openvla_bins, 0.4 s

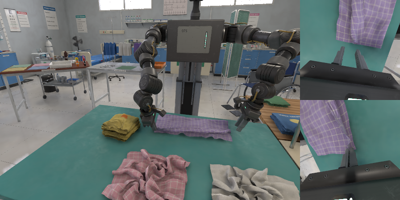R 23 149 900, 26 73 63, -22 68 -70, 2. L 443 133 837, -27 83 49, 28 -42 87, 34. Base. Camera 1277, 0 -93 -37

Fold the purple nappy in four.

128 128 128 128 128 128 0 129 126 127 125 126 129 78 128 128 128
